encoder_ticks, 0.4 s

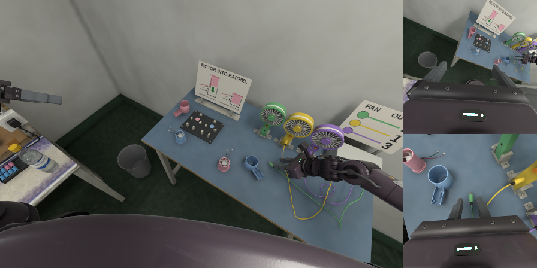R joints 28 69 -62 94 -28 2 51, 483 -286 65, 41 45 -80, 74 -68 0, 34. L joints 46 134 -55 117 -28 45 -72, 380 469 435, 56 -39 -73, -22 -92 32, 110. Torso joints 841. Base. Camera 124 11 741, 56 9 -82, 15 -99 0
2369,2838,1340,3119,1724,2073,2633,34,2575,3576,1420,3379,1728,2561,1226,110,841,0,0,2048

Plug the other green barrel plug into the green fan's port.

2365,2760,1325,3027,1741,2077,2590,34,2575,3577,1420,3379,1728,2561,1226,110,841,0,0,2048
